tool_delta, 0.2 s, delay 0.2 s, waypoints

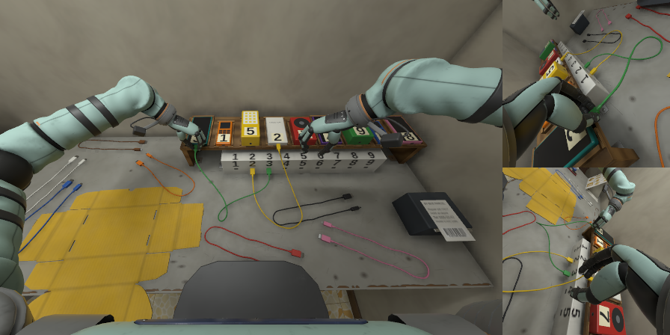R 161 318 290, 0 100 1, -94 0 34, 27, tips 12 19 105, 20 59 106, 5 59 105. L -186 410 387, 1 100 0, -100 1 0, 6, tips 16 -30 103, 18 -50 106, 5 -49 105. Base. Head 0 48. Camera 536, 0 81 59, 100 0 0

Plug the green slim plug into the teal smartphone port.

R499500500500500500500t500500500i500500500 L500501501500500499494t500471484i498520491m499517491 B500500500
